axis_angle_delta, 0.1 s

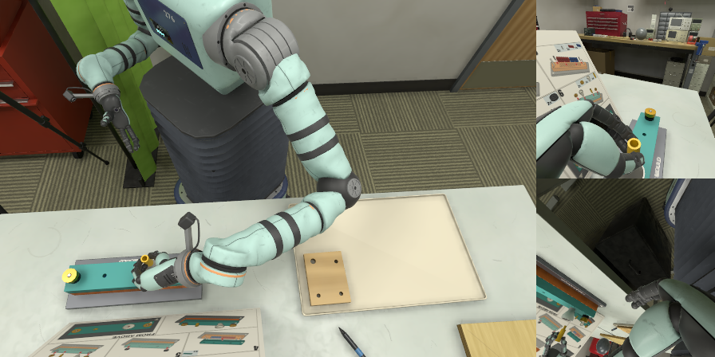R 308 -18 133, 44 87 24, -21 36 -91, 81, tips 13 -10 103, 18 89 104, 3 90 105. L 444 300 156, -3 -74 -68, -100 1 3, 9, tips 13 -28 104, 18 -49 105, 4 -49 105. Base. Camera 417 578 792, -38 -33 -87, -69 72 3

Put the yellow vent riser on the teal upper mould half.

right position: 0.0 0.0 0.0; rotation: 0.12 -0.90 0.43 0.1
left position: 4.1 -3.3 -0.7; rotation: 0.07 -0.06 -1.00 4.5; gripper: 0.0; thumb: 0.1 -1.0 -0.3; index: -0.1 0.8 -0.2; middle: 0.0 0.4 -0.2
